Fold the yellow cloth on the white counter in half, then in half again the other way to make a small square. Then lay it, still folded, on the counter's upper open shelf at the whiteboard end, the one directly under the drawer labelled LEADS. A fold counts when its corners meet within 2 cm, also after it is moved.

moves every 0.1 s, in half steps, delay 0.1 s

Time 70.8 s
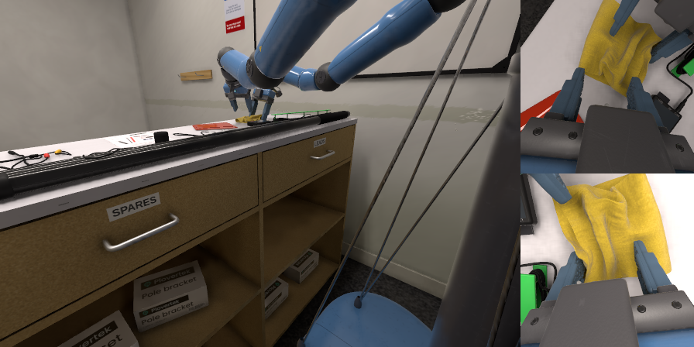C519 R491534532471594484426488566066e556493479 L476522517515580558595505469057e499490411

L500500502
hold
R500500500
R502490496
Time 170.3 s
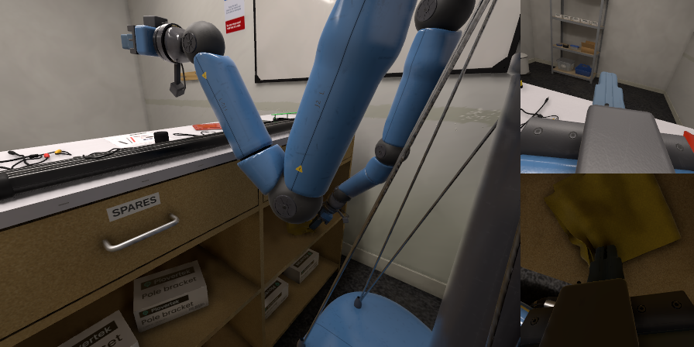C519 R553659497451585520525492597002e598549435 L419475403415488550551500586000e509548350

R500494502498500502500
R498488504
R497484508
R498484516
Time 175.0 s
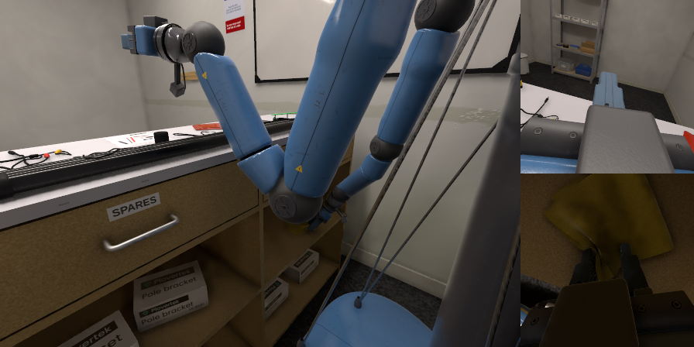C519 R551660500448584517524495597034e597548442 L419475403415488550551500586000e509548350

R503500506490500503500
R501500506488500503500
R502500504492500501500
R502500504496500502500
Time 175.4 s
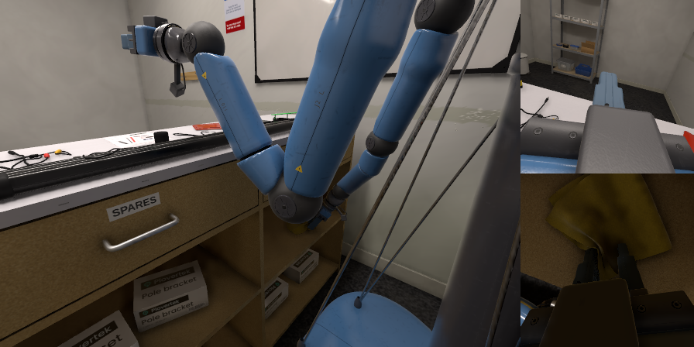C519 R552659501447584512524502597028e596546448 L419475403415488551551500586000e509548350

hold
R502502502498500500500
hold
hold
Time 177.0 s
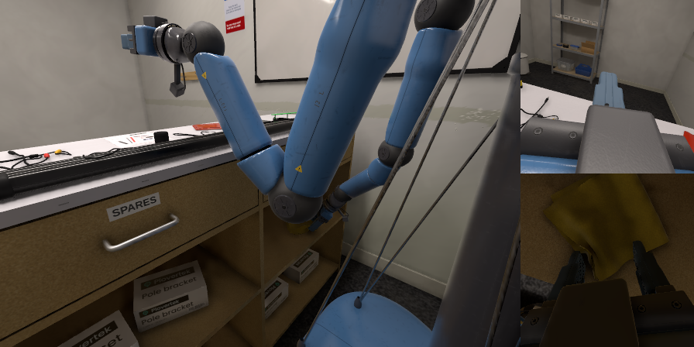C519 R553656500449582527524484596064e599550432 L419475403415488550551500586000e509548350

R503490490493500505500
R500496496
hold
hold
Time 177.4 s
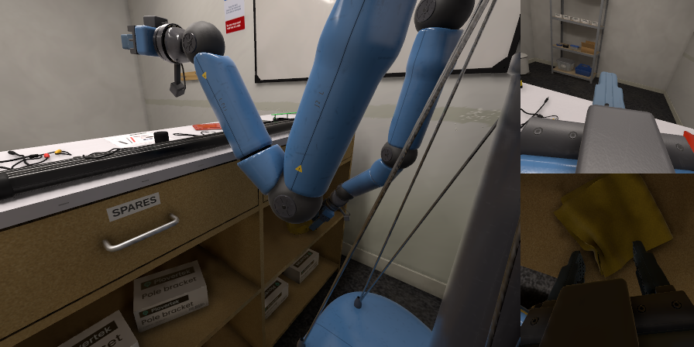C519 R553654498447581524525488596064e600551429 L419475403415488550551500586000e509548351

R498494500496514500488
R496488500494530499476
R496488498494536499500
R496488498494538501466
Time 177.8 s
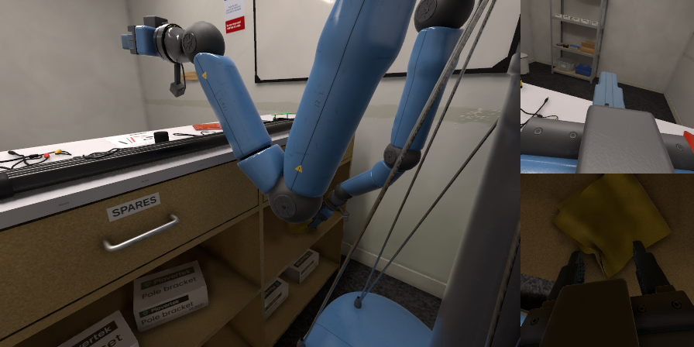C519 R552653498451582528538491592064e601551426 L419475403415488550551500586000e509548351

R500492498496538502500
R504498496496536504466
R504500498494536503500
R504500496494538503484
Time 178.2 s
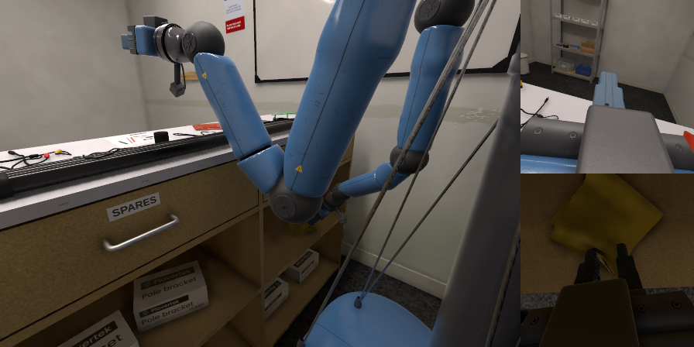C519 R553652497459583538562495578021e603551420 L419475403415488550551500586000e509548350

R504500498496538504500
R504500496496536504500
R502500496496534504500
R501502494498534502500
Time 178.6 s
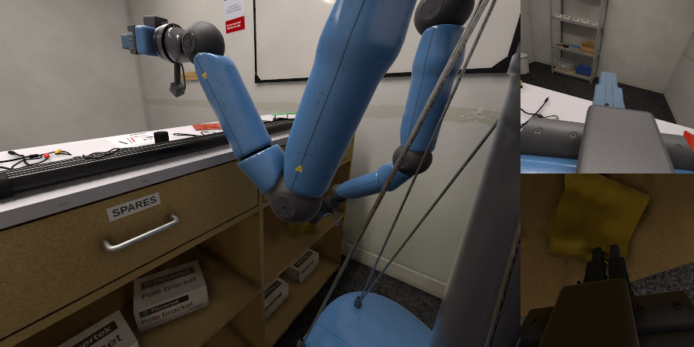C519 R554652496469584545581499558009e604551418 L419475403415488550551500586000e509548351

R501502494500534502500
R501502494502532502503
R499500494502532500503
R498500496502532500503
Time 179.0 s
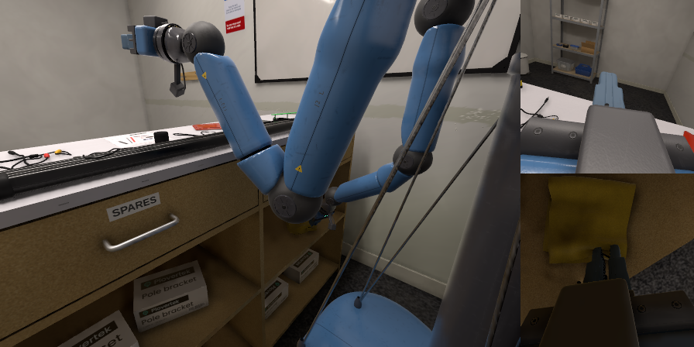C519 R554652495480583551593500537010e604551418 L419475403415488550551500586000e509548351

R500500498502520502495
R500500500
hold
hold
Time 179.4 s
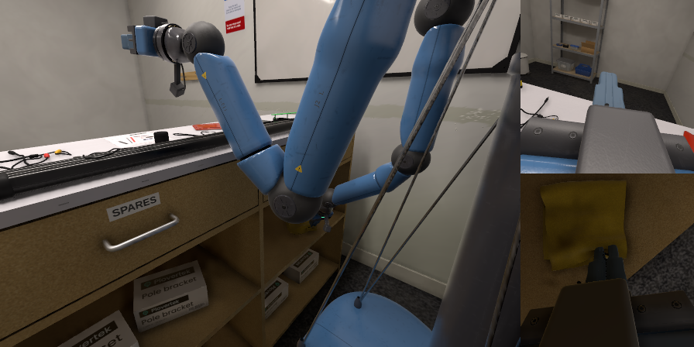C519 R553652495485583554597500526005e603551418 L419475403415488550551500586000e509548351

hold
hold
R517498510497506508500
R530500519494512517500
R524508517496512516500
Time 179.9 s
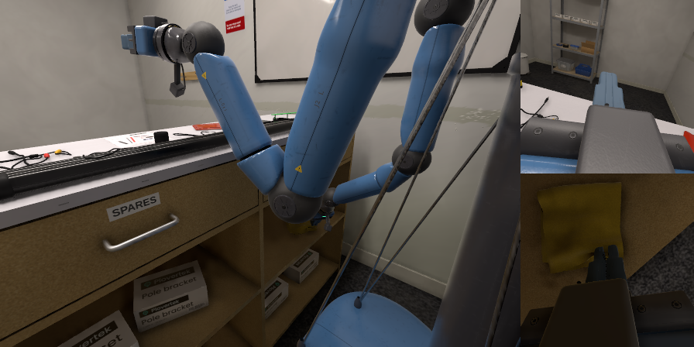C519 R556652496483583553597505523005e603551418 L419475403415488551551500586000e509548350

R511514509499510510500
R500518504
R492516503
R486512502
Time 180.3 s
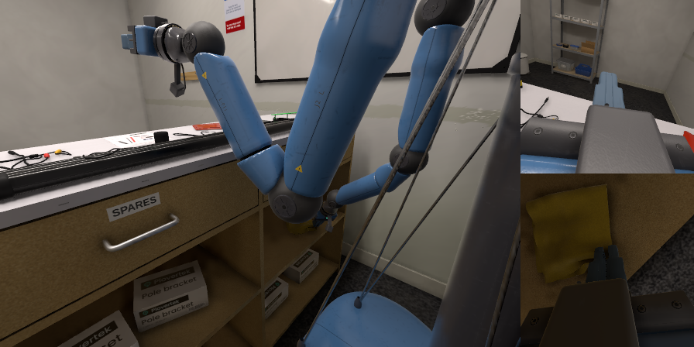C519 R557656498481582553598512517005e602551420 L419475403415488550551500586000e509548350

R484512498500500498500
R484510498500500496497
R490508499500500496500
R494506499
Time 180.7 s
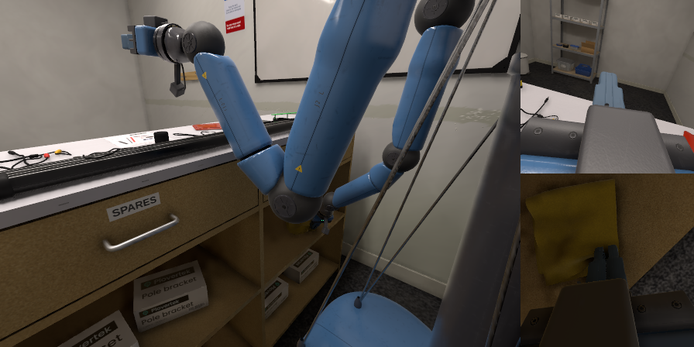C519 R554658498483582554598510517005e599551424 L419475403415488550551500586000e509548351

R498508498500500498509
R498506500
hold
hold
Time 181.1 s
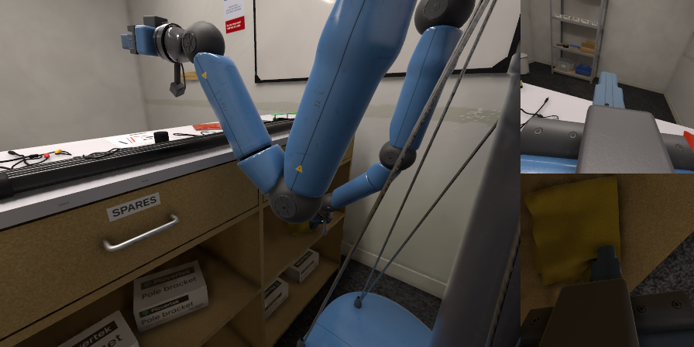C519 R553659498483582554598509517001e597551426 L419475403415488550551500586000e509548350

hold
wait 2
R502504504
R501504508
R499502508
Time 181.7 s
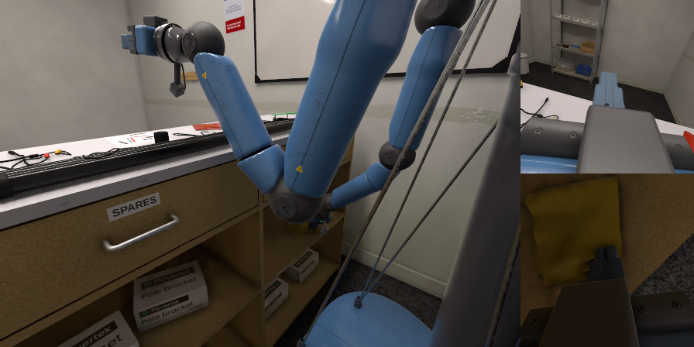C519 R553659499483582554598509517003e597551426 L419475403415488550551500586000e509548350

R499502508
R499502510
R499502510
hold
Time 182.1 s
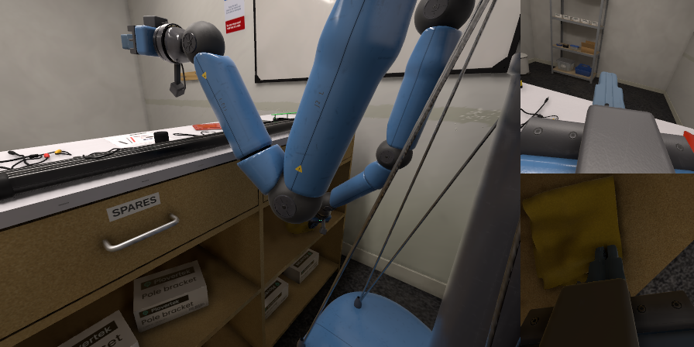C519 R553659501483582554598509517003e596551428 L419475403415488551551500586000e509548351

hold
hold
R498500500502498504509
R494500499501496506519
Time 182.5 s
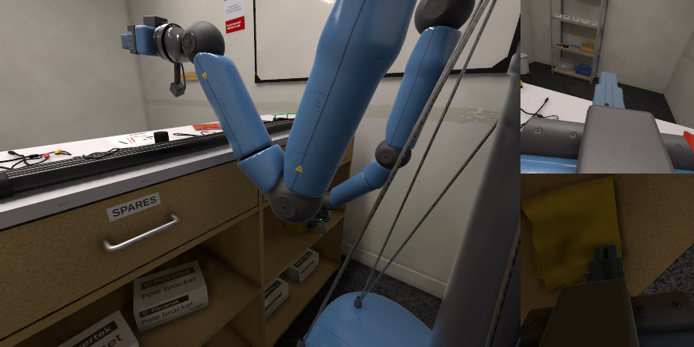C519 R553659501483582554598509517004e595550428 L419475403415488550551500586000e509548351

R490502499502498500500
R488502499503500494528
R488502497501500492500
R488502497501500494538
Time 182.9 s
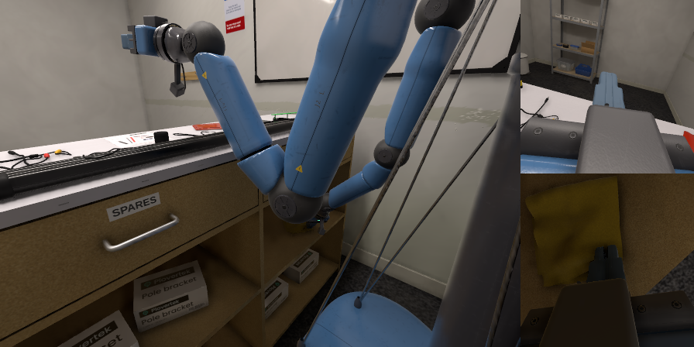C519 R550659501483581555598508519004e594550429 L419475403415488550551500586000e509548351

R488502499
R490502497500500498540
R492502497500500496527
R490504497498500496522
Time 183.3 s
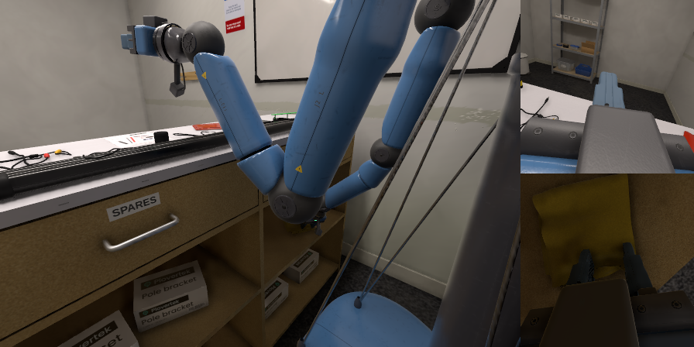C519 R548659500485581556598505519047e592550430 L419475403415488550551500586000e509548350

R490504497
R492504497500500500508
R490502497500500500500
R492504497
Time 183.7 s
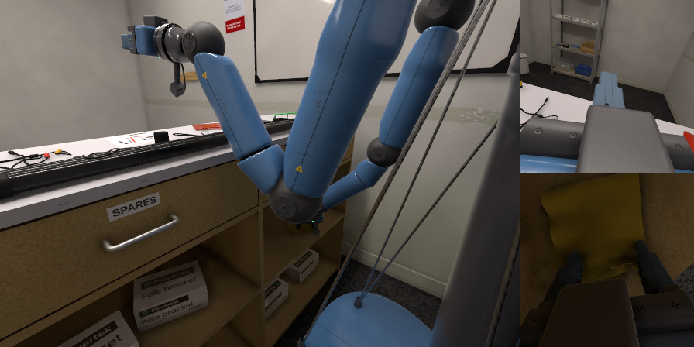C519 R546659500487582556598503519070e590549431 L419475403415488551551500586000e509548351

hold
R498502498
hold
hold
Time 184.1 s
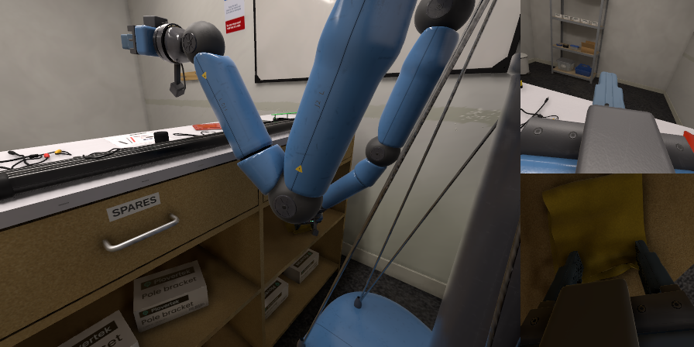C519 R545659500487582556598503519070e589549432 L419475403415488550551500586000e509548350

R500504500500500500500
R500504500502500498500
R498504496502502498500
R497504492500506500500
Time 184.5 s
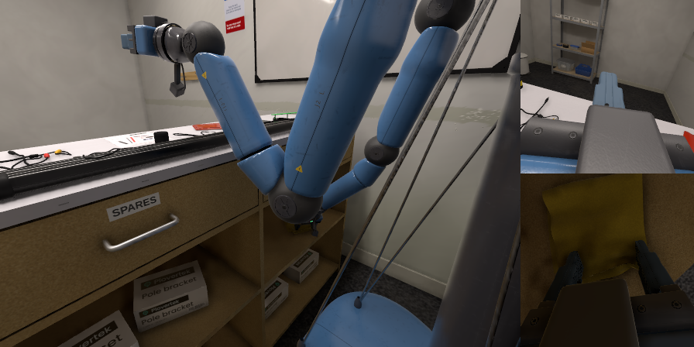C519 R544659500488581557598501518070e588549432 L419475403415488550551500586000e509548350

R498504486500508500500
R496504481502510500500
R496504477502512502500
R496504477502514502500
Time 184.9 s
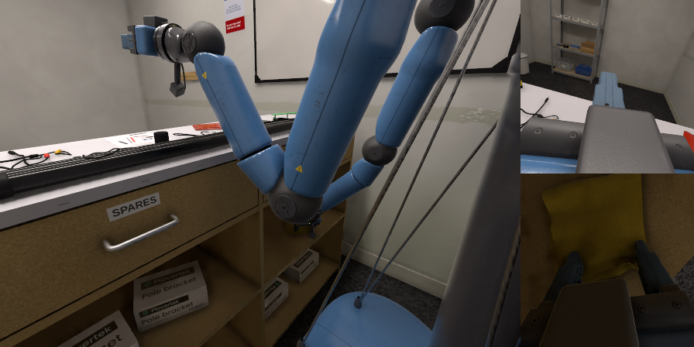C519 R543659497492580560599501512070e586548432 L419475403415488550551500586000e509548351

R496504477502514500500
R496504481502512500500
R498504486500508500500
R499502490
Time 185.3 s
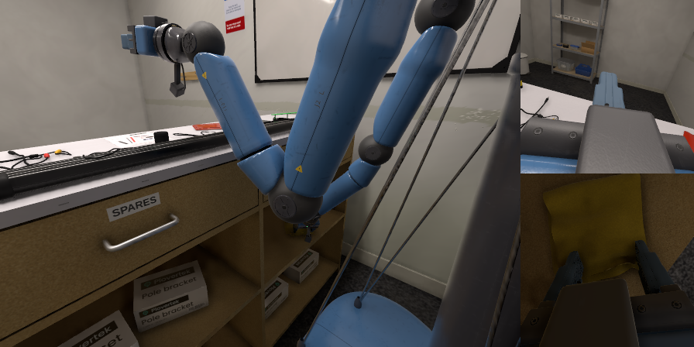C519 R542659493498578562600501503070e583548431 L419475403415488550551500586000e509548350

R503496492500502502500
R507490493500500500495
R509484491498492500500
R511482489498484500490
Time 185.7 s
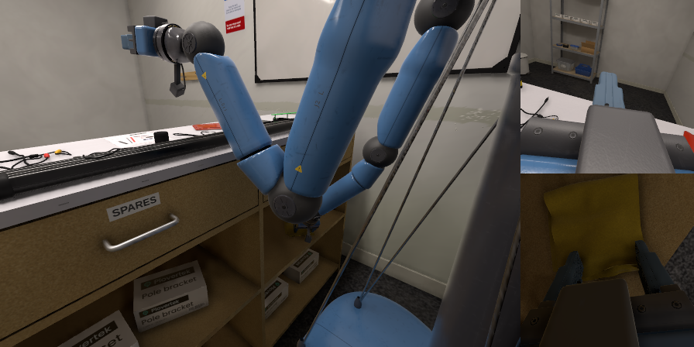C519 R543657491498579562600501503070e586549429 L419475403415488550551500586000e509548350

R515482490500480500500
R513484491502478500497
R511490493500476498500
R508496497498472498500
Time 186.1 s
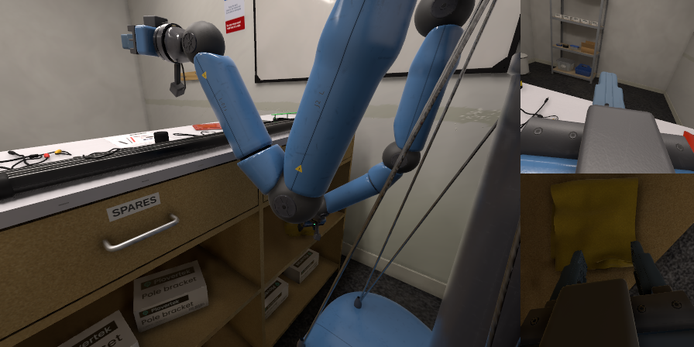C519 R546654489488579560598500518059e598551422 L419475403415488551551500586000e509548350

R508498499496470500500
R510496497496470500497
R510496497498470498500
R508498497498470498500
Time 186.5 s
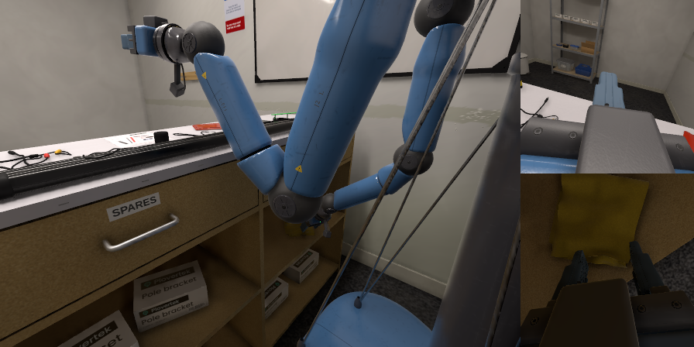C519 R548653488476581554592500540056e604551417 L419475403415488551551500586000e509548350

R508498499496472498500
R508498499496472498500
R506498501498470498500
R504500502502468500500
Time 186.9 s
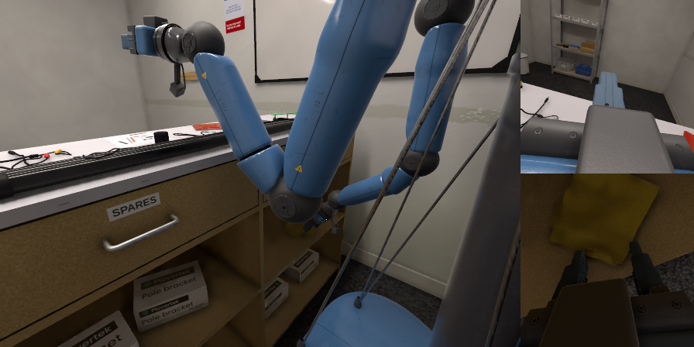C519 R549653488467582546581500558056e606551415 L419475403415488551551500586000e509548350

R504502502502466500500
R504502504502464498503
R504502504502462498500
R504502502500462498504
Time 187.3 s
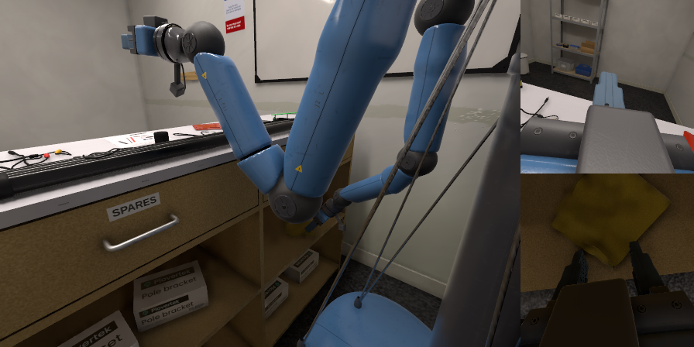C519 R550653489456582537564499577056e605551415 L419475403415488551551500586000e509548350

R506502503502462498500
R507502507504462500506
R507504507506464501500
R509506509506464501500
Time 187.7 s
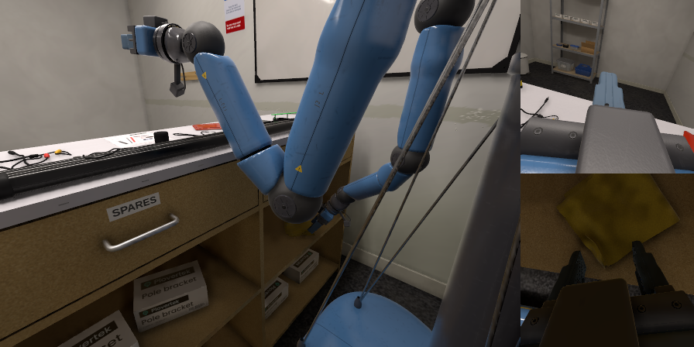C519 R551654490447581525539497592063e603551420 L419475403415488551551500586000e509548350

R508506505504472500500
hold
hold
R500498500500500498500
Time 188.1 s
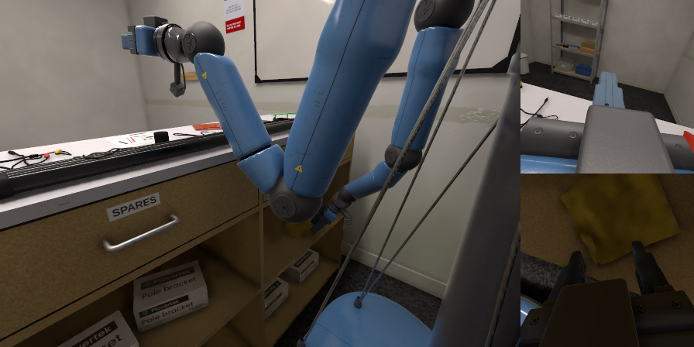C519 R553655491443580519525495597063e602551426 L419475403415488551551500586000e509548350

hold
R498502500500498500494
R486508500500496498500
R476512501498494496492
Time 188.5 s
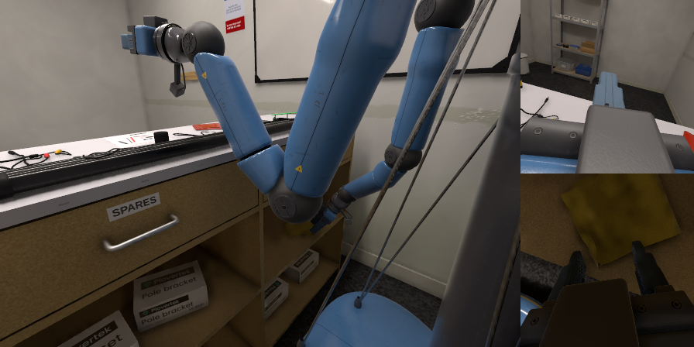C519 R552655491444581518524495597063e602551426 L419475403415488550551500586000e509548350

R478514500498494496500
R484512500498494496500
R492512501
R498512502
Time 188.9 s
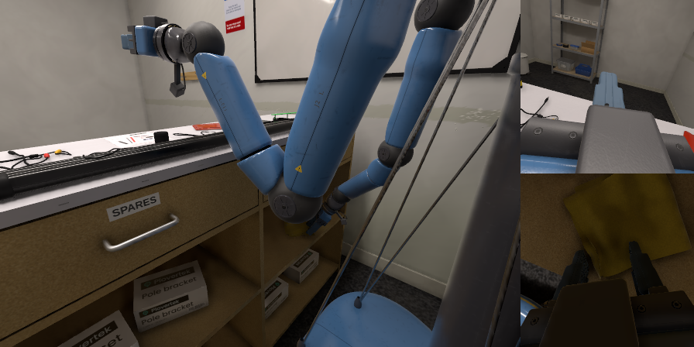C519 R548658491446583515519495598055e599550431 L419475403415488550551500586000e509548351

R500510500
R500506500500500500488
R502504500
R502504504500500500482
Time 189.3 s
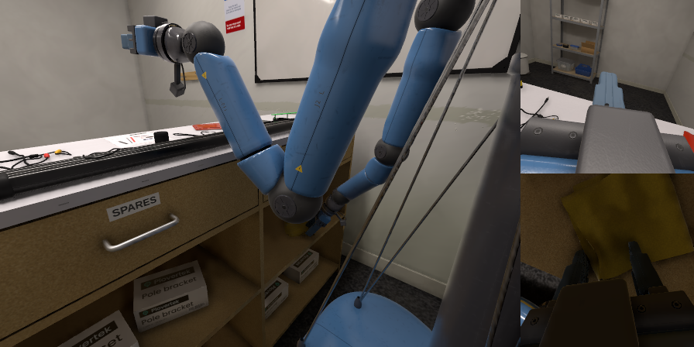C519 R547659491446583515519495598054e597550435 L419475403415488550551500586000e509548350

R501504506
R501504506500500498477
R502504502
R502504500
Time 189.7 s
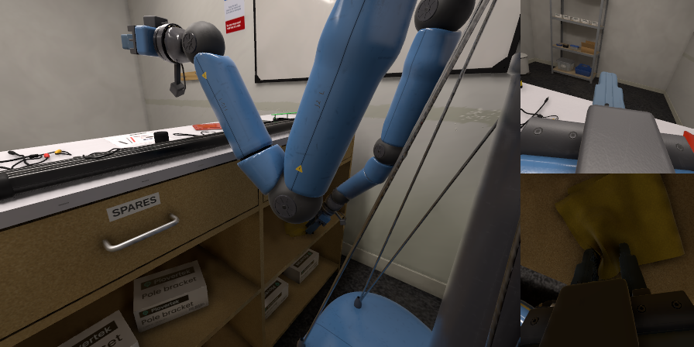C519 R548659493446583516519493598031e597549436 L419475403415488551551500586000e509548350

R502504502500500500500
R502504504
R502504502
hold
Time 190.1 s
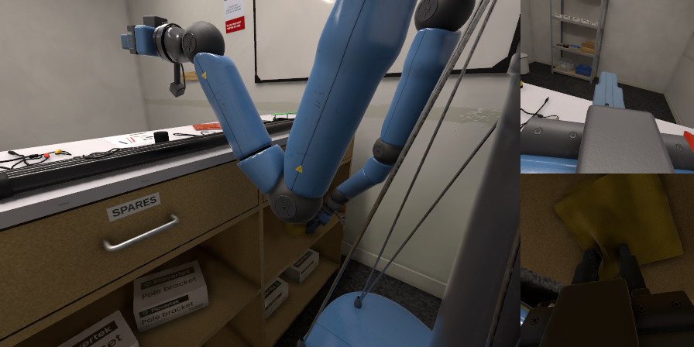C519 R548659494446582517519493598031e597549437 L419475403415488550551500586000e509548350

hold
R502504500500500500490
R502504504498500500490
R502504504490502501490
R502502504486504502490
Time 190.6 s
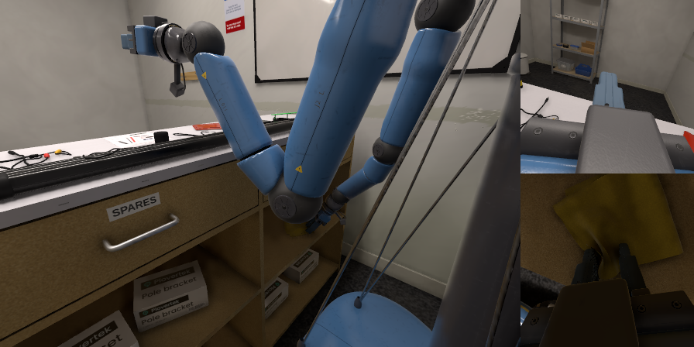C519 R548659495446582516519493598029e597549438 L419475403415488550551500586000e509548350

R502504502482506502492
R502502504482506500500
R502504502486504498500
R502504500492504499500
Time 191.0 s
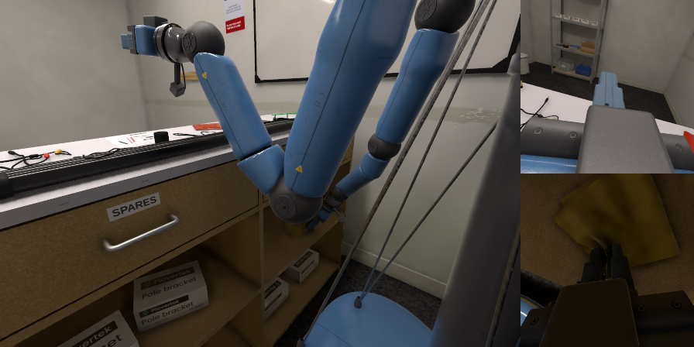C519 R548659496445583509523504597015e595547444 L419475403415488550551500586000e509548350

hold
R502504500
R502504500498500498500
hold
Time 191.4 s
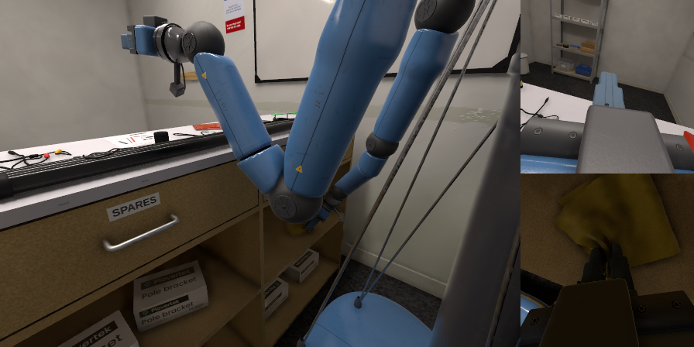C519 R548659497445583508524507597014e595546446 L419475403415488550551500586000e509548350

hold
R502504500500500500495
R502504500502500498493
R502504502
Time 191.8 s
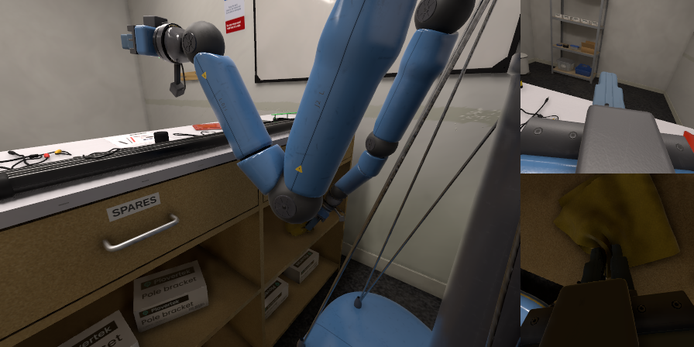C519 R548659497445583507524507597014e595546447 L419475403415488550551500586000e509548350

R502504502502500498500
hold
hold
hold
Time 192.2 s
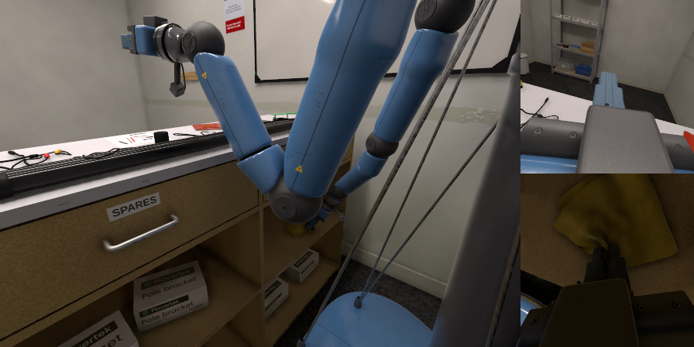C519 R549659497446584509524505597009e595546446 L419475403415488550551500586000e509548351

R500506498515502496497
R500506498529502491504
R501504494533500492500
R500504496531500493510
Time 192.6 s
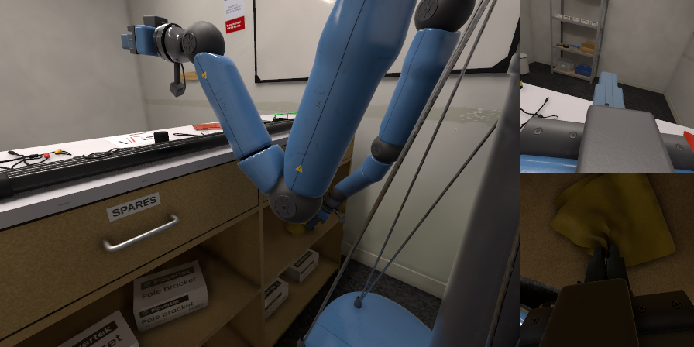C519 R549659497449584520524491597008e596549439 L419475403415488550551500586000e509548351

R500504498519500496500
R500502500506500499493
hold
R500504500500500498492
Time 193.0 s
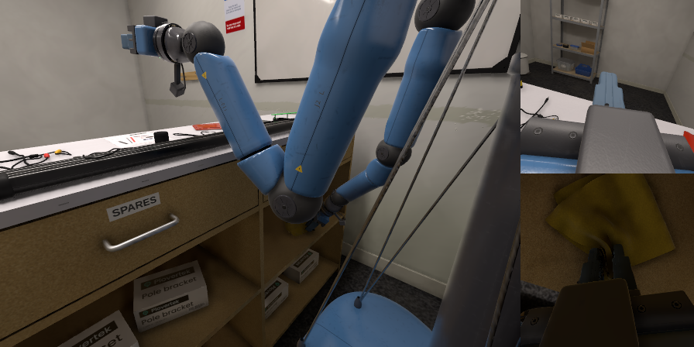C519 R548659497451582530524480595018e598550432 L419475403415488550551500586000e509548351

hold
hold
hold
R500502500500500500503
R502502502
